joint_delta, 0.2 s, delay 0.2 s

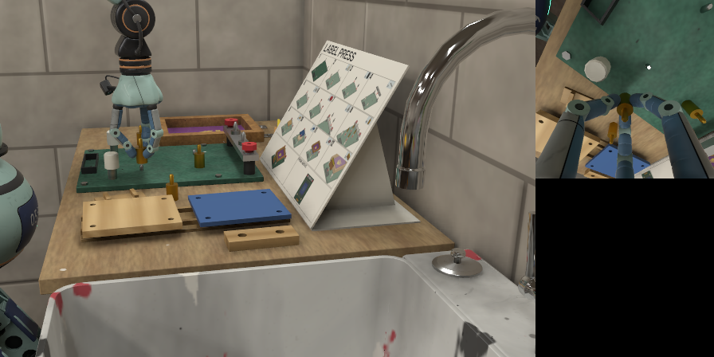R joints -6 4 142 -4 25 -2, 271 24 71, 0 -2 -100, 98 20 0, 16, tips 0 -15 147, 14 8 147, -15 9 146. Torso joints 268. Base. Camera 266 -1184 391, 20 93 -30, 98 -21 1

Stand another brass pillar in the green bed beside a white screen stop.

R398532485480489631485t500511495i487491493m512493494
